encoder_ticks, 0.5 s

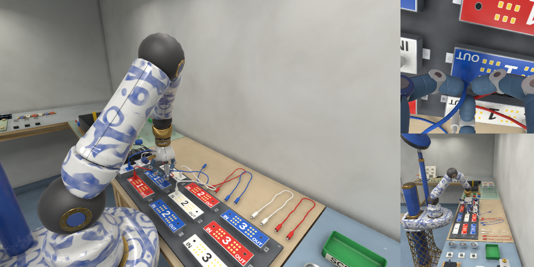R joints 8 35 50 119 -38 44 -4, 386 219 68, -1 1 -100, 33 94 0, 12, tips 0 -13 133, 12 7 133, -13 7 132. Torso joints 568. Base. Camera 42 -385 538, 62 69 -37, 75 -66 1
2139,2444,2623,3403,1617,2549,1997,12,0,-13,133,12,7,133,-13,7,132,568,0,0,2048

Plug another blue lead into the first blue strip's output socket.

2139,2444,2622,3404,1617,2549,1997,0,0,-4,133,3,2,133,-5,3,133,568,0,0,2048
